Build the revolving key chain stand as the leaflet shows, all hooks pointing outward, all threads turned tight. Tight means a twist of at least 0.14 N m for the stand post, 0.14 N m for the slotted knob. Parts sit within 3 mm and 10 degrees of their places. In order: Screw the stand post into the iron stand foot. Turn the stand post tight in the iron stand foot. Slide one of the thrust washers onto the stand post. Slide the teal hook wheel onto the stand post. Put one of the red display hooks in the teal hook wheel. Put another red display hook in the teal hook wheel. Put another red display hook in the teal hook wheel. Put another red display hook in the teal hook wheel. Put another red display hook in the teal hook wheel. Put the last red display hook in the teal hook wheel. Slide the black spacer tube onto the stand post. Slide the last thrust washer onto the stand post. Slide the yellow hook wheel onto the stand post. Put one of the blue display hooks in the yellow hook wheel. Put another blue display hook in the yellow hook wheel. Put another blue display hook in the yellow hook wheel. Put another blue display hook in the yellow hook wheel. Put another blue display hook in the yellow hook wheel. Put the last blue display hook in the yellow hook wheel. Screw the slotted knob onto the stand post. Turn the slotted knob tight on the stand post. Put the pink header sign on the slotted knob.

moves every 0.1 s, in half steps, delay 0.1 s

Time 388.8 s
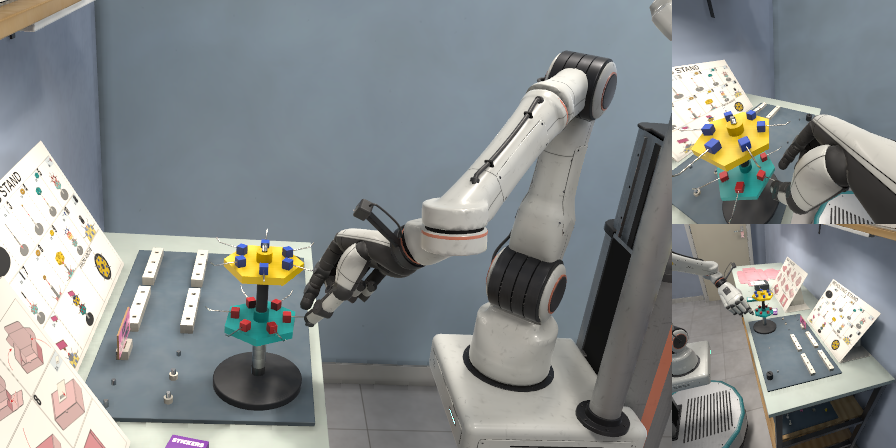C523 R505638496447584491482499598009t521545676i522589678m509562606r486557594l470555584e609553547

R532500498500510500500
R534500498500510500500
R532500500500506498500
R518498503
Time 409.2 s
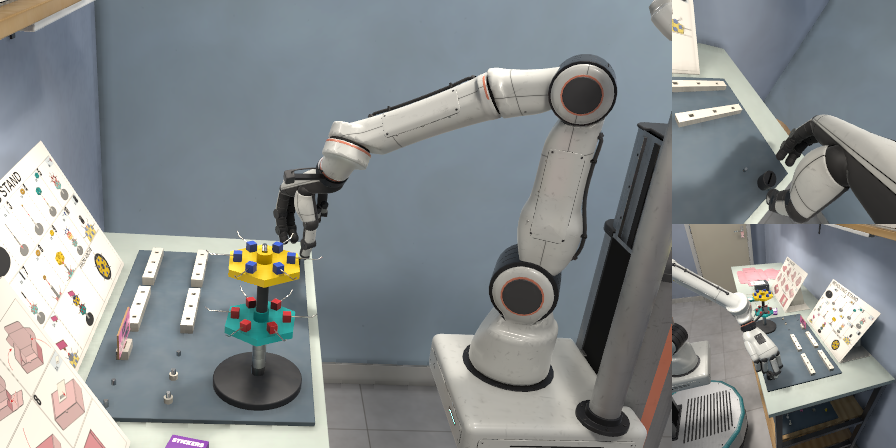C523 R496657594500600502449498586051t521530677i534602678m509603678r486557594l470555584e607552535

R496514494500476500500
R496524494498478500500
R498528496498486500500
R500530498500494502500
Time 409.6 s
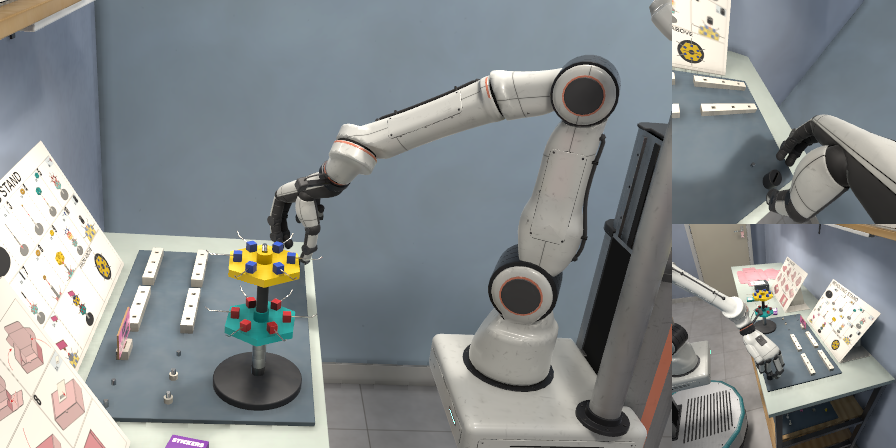C523 R495660592500600501434499575051t521530677i534602678m509603678r486557594l470555584e607552534

R502526498500498502500
R502518500
R500508500
hold
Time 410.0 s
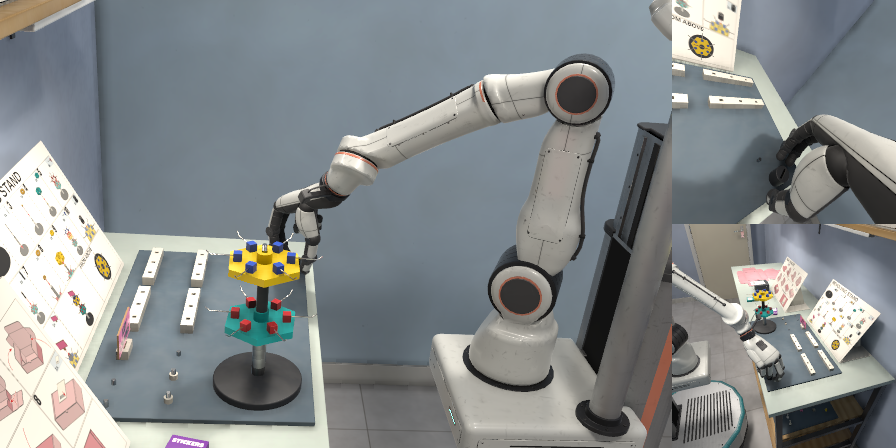C523 R495665592499600501432499573051t521530677i534602678m509603678r486557594l470555584e605552535

hold
hold
Rt500506500i500495500m499495500
hold
Rt500506500i500494500m500495500
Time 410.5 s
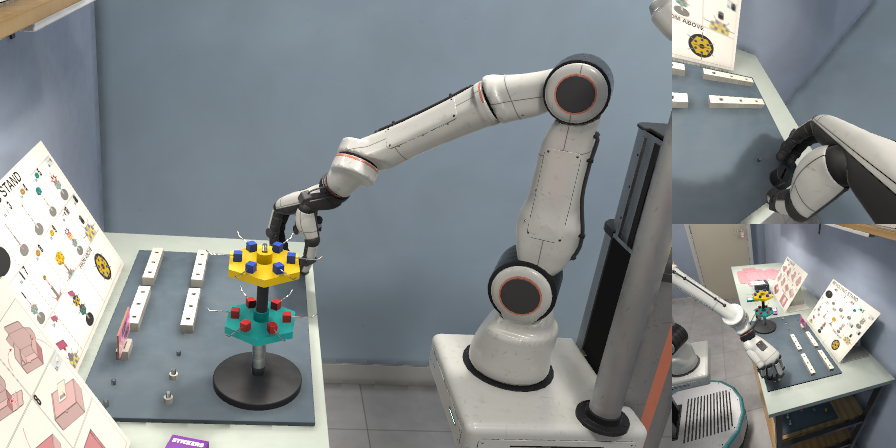C523 R495666592499600501432499573046t521533677i534600678m509601678r486557594l470555584e605552535

Rt500505500i500494500m500495500
Rt500505500i500494500m500495500
Rt500505500i500494500m500495500
Rt500505500i500494500m500495500
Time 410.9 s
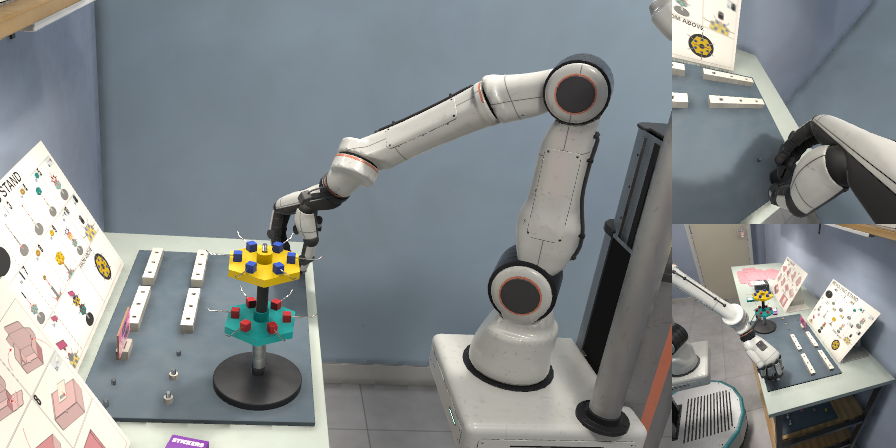C523 R495666592499600501432499573032t522540677i534593678m509594678r486557594l470555584e605552535

Rt500505500i500494500m500495500
Rt500505500i500494500m500495500
Rt500502500i500494500m501500500
Rt500502499i500499499m500499499
